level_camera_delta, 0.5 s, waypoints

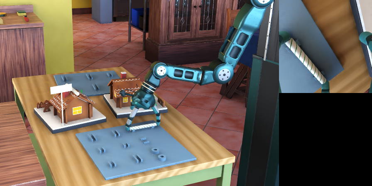R 16 745 1613, -15 94 31, 60 -17 79, 141, tips 0 -79 152, 66 38 153, -70 40 151. Base. Camera 783, 1 36 93, 100 -2 0

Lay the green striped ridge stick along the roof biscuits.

R500500500500500500477t500507503i490495502m512493503 B500500500
